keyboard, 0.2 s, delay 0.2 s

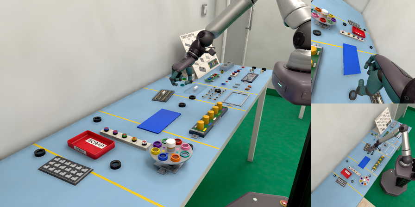R 115 389 1072, -4 100 -1, -91 -4 -42, 22, tips 17 21 106, 17 72 108, 7 44 74, -10 40 66, -22 39 60. Base. Camera 517, 0 41 91, 100 0 0

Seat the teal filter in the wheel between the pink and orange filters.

> d7 w57 e6 x1
